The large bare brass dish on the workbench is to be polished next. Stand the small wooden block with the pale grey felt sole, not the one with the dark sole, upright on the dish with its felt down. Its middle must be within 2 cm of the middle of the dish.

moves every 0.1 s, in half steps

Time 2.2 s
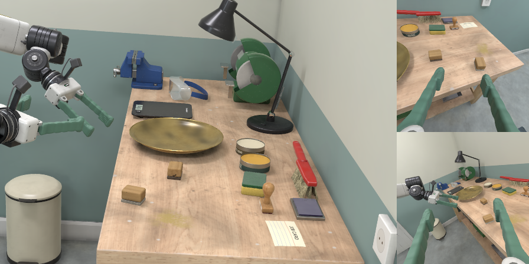C520 R431618585538513591590516460124e343651496 L447657667576553463456502410078e391627773

L530528432504480513500e606420359
L534532423504480515500e589408352
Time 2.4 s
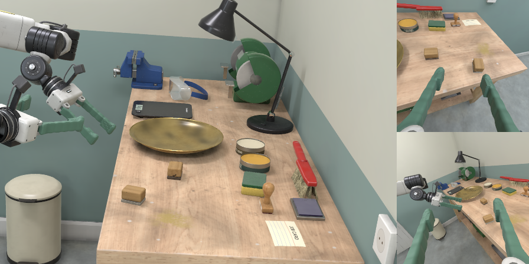C520 R431618585538513591590516460124e343651497 L449659662576556468460501408078e402620759

L537538418504482513500e567418361
L538540416502486510500e543426378
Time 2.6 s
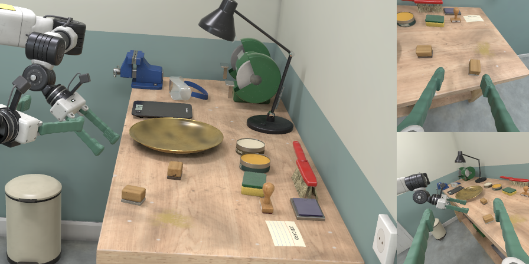C520 R431618584538513591590516460124e343651497 L453663652576560473467500406078e409611744

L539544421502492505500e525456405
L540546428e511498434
